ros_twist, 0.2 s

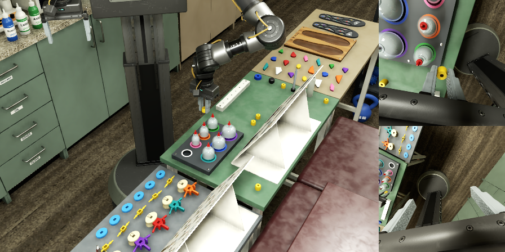R 365 -231 491, 0 0 -100, 0 -100 0, 110. L 284 219 92, 0 0 -100, -67 -75 0, 20. Base. Camera 1623 23 1125, -77 8 -64, 12 99 -2

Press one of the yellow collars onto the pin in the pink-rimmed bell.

right_twist: {linear: {x: 0.000, y: 0.000, z: 0.000}, angular: {x: 0.00, y: 0.00, z: 0.00}}
right_gripper: {position: 0.110}
left_twist: {linear: {x: 0.193, y: -0.096, z: 0.073}, angular: {x: 0.00, y: 0.00, z: 0.00}}
left_gripper: {position: 0.010}
cmd_vel: {linear: {x: 0.000, y: 0.000}, angular: {z: 0.00}}
